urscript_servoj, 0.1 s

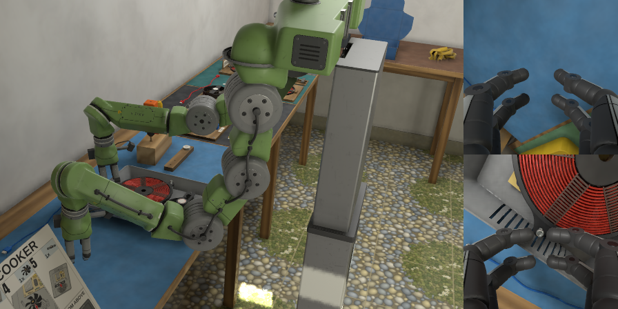R joints -16 30 27 36 136 119 26, 604 -62 52, -4 -7 -100, -63 78 -3, 13, tips 19 -15 131, 18 14 131, -18 14 131, -18 -14 131. L joints 25 2 19 100 135 150 50, 476 309 94, 20 -21 -96, -61 74 -29, 30, tips 19 23 147, 18 -23 147, -18 -23 146, -18 23 147. Torso joints 740. Base. Camera -193 1188 925, 27 -85 -46, -94 -33 6
servoj([-0.2785, 0.5264, 0.4769, 0.6324, 2.3794, 2.0830, 0.4583]) # right
rq_move(228) # right
set_thumb([0.019, -0.015, 0.131]) # right
set_index([0.018, 0.014, 0.131]) # right
set_middle([-0.018, 0.014, 0.131]) # right
set_ring([-0.018, -0.014, 0.131]) # right
servoj([0.4430, 0.0266, 0.3326, 1.7405, 2.3636, 2.6224, 0.8790]) # left
rq_move(195) # left
set_thumb([0.019, 0.023, 0.147]) # left
set_index([0.018, -0.023, 0.147]) # left
set_middle([-0.018, -0.023, 0.146]) # left
set_ring([-0.018, 0.023, 0.147]) # left
set_torso([0.740])
set_base([0.000, 0.000, 0.0000])

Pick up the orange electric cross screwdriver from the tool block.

servoj([-0.2785, 0.5143, 0.5122, 0.6367, 2.3551, 2.1249, 0.4327]) # right
set_index([0.018, 0.015, 0.131]) # right
set_middle([-0.018, 0.015, 0.131]) # right
set_index([0.018, -0.022, 0.146]) # left
set_middle([-0.018, -0.022, 0.146]) # left
set_ring([-0.018, 0.022, 0.147]) # left
set_base([0.000, 0.000, 0.0002])
